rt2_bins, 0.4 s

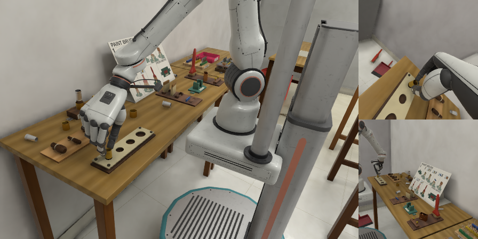R 371 370 59, 11 6 -99, -11 99 4, 5, tips 21 47 176, 22 85 178, 9 62 96, -14 59 86, -30 57 78. Base. Camera -88 844 535, 36 -79 -49, -89 -45 8

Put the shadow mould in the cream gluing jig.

0 128 128 119 128 127 128 255 128 128 128 128 128 128 128 128 128 128 128 128 128 128 128 128 128 128
